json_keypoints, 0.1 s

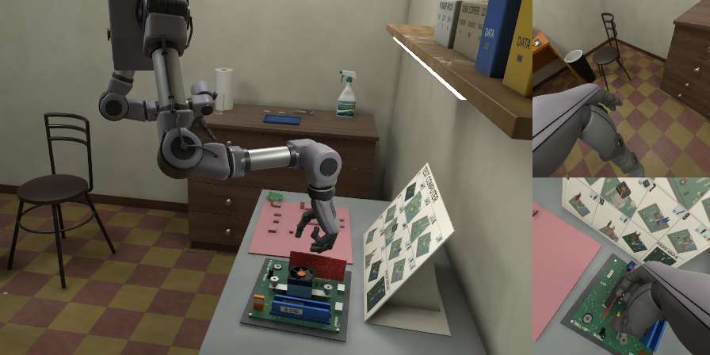R 352 -456 127, -46 30 -83, 73 -40 -55, 34, tips 15 22 124, 23 72 125, 5 71 125, -11 40 66, -27 38 59. L 219 359 139, 39 3 -92, 69 -67 27, 96, tips 15 12 123, 26 -105 124, 5 -106 125, -16 -106 122, -40 -102 103. Base. Camera -68 -1407 713, 28 88 -38, 96 -29 4
{"right": {"points": [407.7, -492.2, 226.8, 332.1, -445.7, 141.6, 372.0, -467.2, 111.8], "thumb": [14.7, 22.2, 124.1], "index": [22.7, 71.5, 125.2], "middle": [5.0, 71.2, 125.5], "ring": [-11.3, 40.3, 65.6], "little": [-27.2, 38.1, 58.9]}, "left": {"points": [172.4, 355.9, 249.8, 258.8, 320.3, 154.8, 178.5, 397.9, 123.4], "thumb": [15.0, 12.0, 123.1], "index": [25.9, -105.4, 124.4], "middle": [5.0, -106.2, 125.3], "ring": [-16.1, -106.4, 121.7], "little": [-39.7, -102.0, 103.2]}, "base": [0.0, 0.0, 0.000]}

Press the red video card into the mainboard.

{"right": {"points": [400.3, -495.0, 231.8, 341.7, -437.6, 140.1, 371.7, -474.6, 113.9], "thumb": [14.8, 22.1, 124.1], "index": [23.0, 72.2, 125.0], "ring": [-11.4, 40.2, 65.7], "little": [-27.4, 38.0, 58.9]}, "base": [0.0, 0.1, 0.000]}
